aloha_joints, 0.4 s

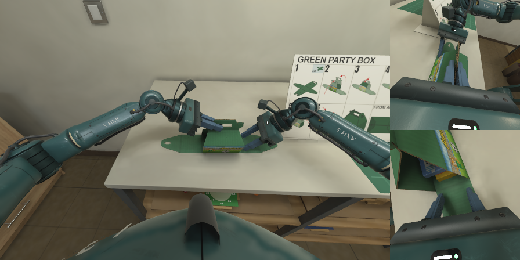R joints 49 51 -53 96 -85 70 -52, 483 -174 877, 7 61 -79, 99 -12 0, 54. L joints 58 32 -63 101 -79 46 -40, 453 -59 979, 3 -91 -42, -100 -3 -1, 6. Torso joints 371. Base. Head 2 45. Camera 109 3 1301, 71 2 -71, 3 -100 0
[1.012, 0.554, -1.104, 1.766, -1.380, 0.808, -0.695, 0.06, 0.861, 0.894, -0.927, 1.673, -1.475, 1.221, -0.906, 0.49, 0.371, 0.000, 0.000, 0.000, 0.032, 0.785]

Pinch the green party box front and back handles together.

[1.019, 0.532, -1.096, 1.710, -1.354, 0.834, -0.731, 0.00, 0.857, 0.890, -0.931, 1.664, -1.479, 1.219, -0.912, 0.49, 0.370, 0.000, 0.000, 0.000, 0.032, 0.785]
